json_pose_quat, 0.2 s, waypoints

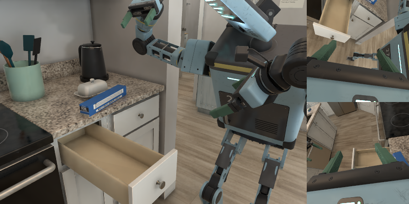R 365 -377 1271, 81 21 -54, 17 -98 -13, 88. L 463 24 1111, -30 -74 -61, -93 7 37, 110. Camera 1008 211 1328, -73 -57 -39, -62 79 1
{"right": {"position": [0.365, -0.377, 1.271], "rotation": [0.097, -0.876, -0.046, -0.470], "gripper": 0.088}, "left": {"position": [0.463, 0.024, 1.111], "rotation": [0.415, 0.666, -0.601, 0.153], "gripper": 0.110}}

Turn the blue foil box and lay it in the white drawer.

{"right": {"position": [0.362, -0.402, 1.243], "rotation": [0.090, -0.892, -0.057, -0.439]}}
